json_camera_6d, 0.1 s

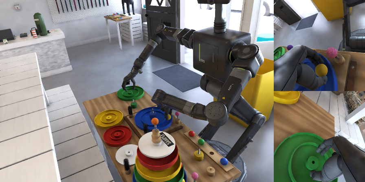R -57 -18 1706, 11 87 48, -97 21 -16, 49, tips 15 15 125, 24 79 126, 7 79 126, -10 40 66, -21 39 60. L 192 155 1296, 11 87 48, -36 48 -80, 29, tips 15 -24 124, 24 -68 125, 6 -68 125, -10 -42 56, -22 -42 51. Base. Camera 845, -10 -87 -48
{"right": {"position": [-0.057, -0.018, 1.706], "rotation": [0.237, 0.445, -0.864, -0.965, 0.209, -0.157], "gripper": 0.049, "thumb": [0.015, 0.015, 0.125], "index": [0.024, 0.079, 0.126], "middle": [0.007, 0.079, 0.126], "ring": [-0.010, 0.040, 0.066], "little": [-0.021, 0.039, 0.060]}, "left": {"position": [0.192, 0.155, 1.296], "rotation": [0.928, 0.085, -0.363, -0.358, 0.480, -0.801], "gripper": 0.029, "thumb": [0.015, -0.024, 0.124], "index": [0.024, -0.068, 0.125], "middle": [0.006, -0.068, 0.125], "ring": [-0.010, -0.042, 0.056], "little": [-0.022, -0.042, 0.051]}, "base": [0.000, 0.000, 0.000]}

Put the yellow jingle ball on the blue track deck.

{"right": {"position": [-0.057, -0.018, 1.706], "rotation": [0.237, 0.445, -0.864, -0.965, 0.209, -0.157], "gripper": 0.049, "thumb": [0.015, 0.014, 0.125], "index": [0.024, 0.079, 0.126], "middle": [0.007, 0.079, 0.126], "ring": [-0.010, 0.040, 0.066], "little": [-0.021, 0.039, 0.060]}, "left": {"position": [0.193, 0.160, 1.299], "rotation": [0.928, 0.085, -0.364, -0.358, 0.480, -0.801], "gripper": 0.015, "thumb": [0.016, -0.038, 0.121], "index": [0.023, -0.060, 0.123], "middle": [0.006, -0.061, 0.123], "ring": [-0.010, -0.042, 0.056], "little": [-0.021, -0.041, 0.052]}, "base": [0.000, 0.000, 0.000]}
